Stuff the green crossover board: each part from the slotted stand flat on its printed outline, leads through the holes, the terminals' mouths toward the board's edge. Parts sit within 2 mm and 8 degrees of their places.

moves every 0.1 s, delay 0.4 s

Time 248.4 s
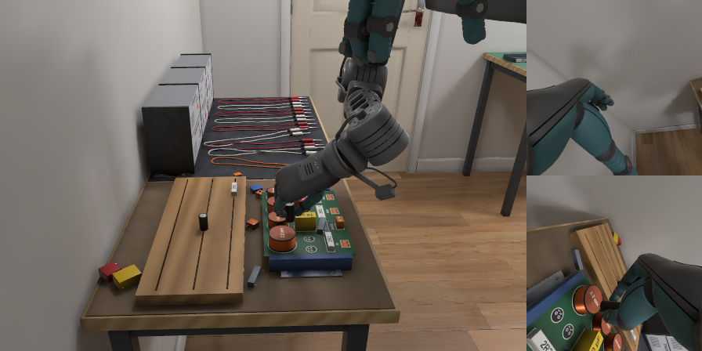C527 R512604416483582555403497475005t515532624i516560625m507545563r490543555e553566487 L529513335499600499590501544096t515512623i521394624m504394625r487393622e618509302

R503517499
R500511501
R500505500
R500502499
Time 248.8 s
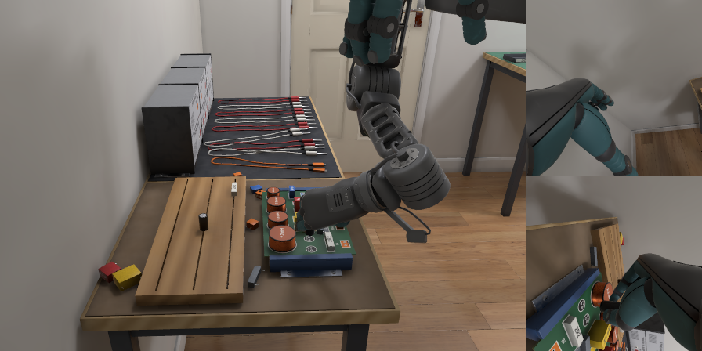C527 R519610411480570569404498474005t516532624i516560625m507545563r490543555e556565476 L529513335499600499590501544096t515512623i521394624m504394625r487393622e618509302

hold
hold
hold
R500502501500500499500
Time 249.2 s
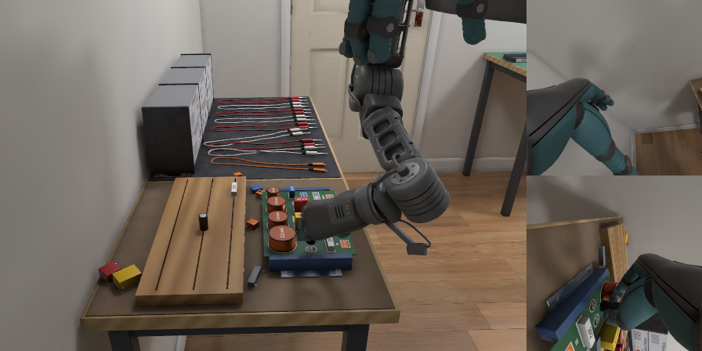C527 R519613411480570569404498473005t516532624i516560625m507545563r490543555e557565475 L529513335499600499590501544096t515512623i521394624m504394625r487393622e618509302

R501504501500501498500
R501504501
R500503500
Re495500500
R500502501
R500502500
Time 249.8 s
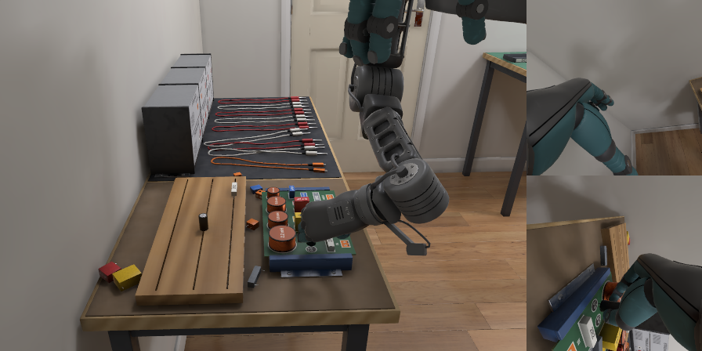C527 R520614412482570569403500474005t516532624i516560625m507545563r490543555e557565475 L529513335499600500590501544096t515512623i521394624m504394625r487393622e618509302

hold
R500502500
R500502500
hold
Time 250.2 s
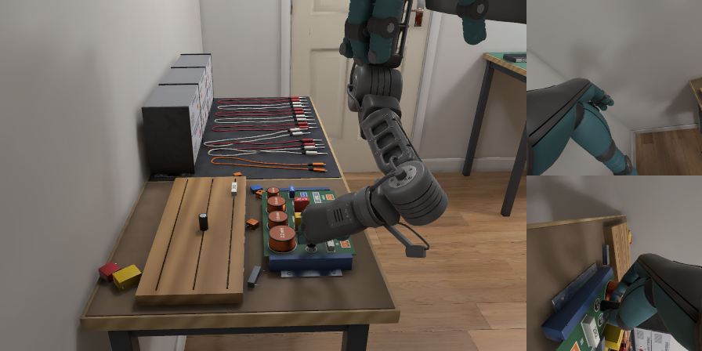C527 R519615412482570569403500474005t516532624i516560625m507545563r490543555e556565475 L529513335499600500590501544096t515512623i521394624m504394625r487393622e618509301

hold
R500500500
hold
hold
